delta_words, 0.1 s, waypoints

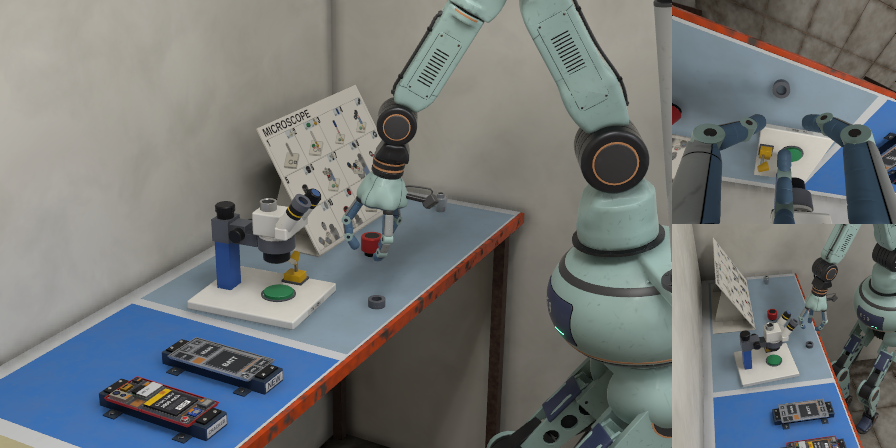R 59 797 1904, -18 98 4, -66 -9 -75, 47, tips 0 -32 146, 27 16 146, -27 16 146. Base. Camera 1683, 0 37 93, 100 1 0

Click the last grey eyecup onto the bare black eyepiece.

R right 9 down 63 away 6 tipnear 2 ccw 2 tipright 9t500501499i500500500m500500500 B500500500
